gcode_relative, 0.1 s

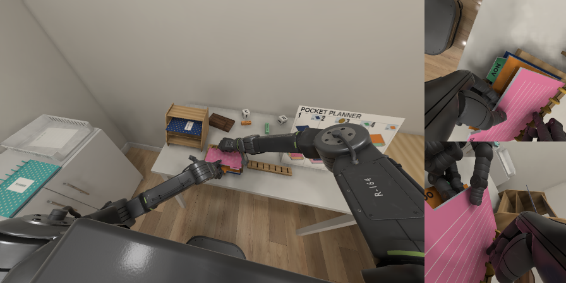R 564 46 853, 35 14 -93, 1 99 16, 0, tips 18 37 68, 14 40 104, 5 36 63, -8 34 55, -19 32 50. L 477 51 867, 89 -37 -27, 28 -2 96, 3, tips 13 -31 105, 19 -47 106, 6 -46 105, -8 -35 48, -18 -35 44. Base. Camera 128 16 1467, 61 13 -78, 20 -98 0

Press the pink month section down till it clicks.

T1 G91 G1 X0.4 Y-0.1 Z-0.5
T2 G91 G1 X-4.0 Y-0.2 Z-1.0 A0.0 B0.8 C0.0 S8.3
T2 M100 (thumb) 0.0 1.5 -0.1
T2 M100 (index) -0.2 -2.1 0.1
T2 M100 (middle) 0.0 -2.1 0.1
